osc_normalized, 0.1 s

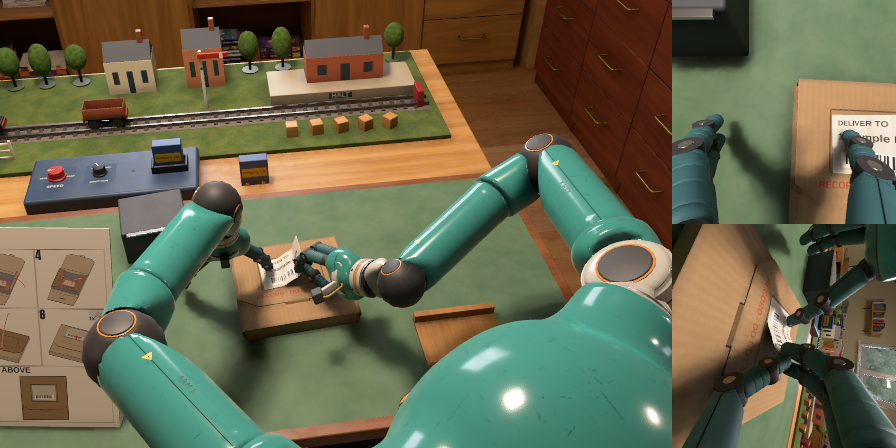R 569 -114 60, 88 11 -46, 46 6 89, 0, tips 0 -1 142, 12 5 145, -12 4 145. L 664 -8 47, 34 -17 -93, -44 -90 0, 126, tips 0 74 146, 12 -74 147, -12 -74 147. Base. Camera -163 404 920, 60 -48 -65, -62 -78 0

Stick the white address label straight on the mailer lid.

[0.001, -0.004, 0.001, 0.000, 0.000, 0.000, 1.00, 0.000, 0.000, 0.000, 0.000, 0.000, 0.000, 0.000, 0.000, 0.000, 0.000, 0.000, 0.000, 0.000, 0.000, 0.000, -1.00, 0.000, 0.000, 0.000, 0.000, 0.000, 0.000, 0.000, 0.000, 0.000, 0.000, 0.000, 0.000]
